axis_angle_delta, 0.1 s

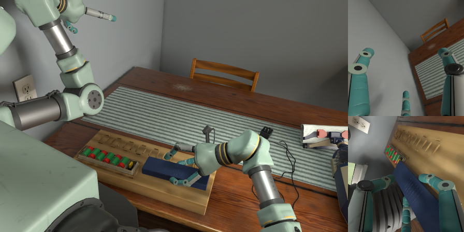R 469 -77 121, -15 80 -58, 11 -57 -81, 61, tips 0 -35 147, 34 21 148, -35 22 148. L 586 332 474, 93 20 -31, 18 -98 -11, 142, tips 0 82 147, 71 -41 147, -71 -41 147. Camera -62 -308 675, 76 36 -55, 48 -87 9

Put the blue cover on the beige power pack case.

right position: -0.9 5.4 0.6; rotation: 0.91 0.04 0.42 0.1; gripper: 4.6; thumb: 0.0 0.0 0.0; index: -0.9 -0.3 -0.2; middle: 1.1 -0.5 -0.2
left position: 0.0 0.0 0.0; rotation: -0.81 -0.55 -0.21 0.1
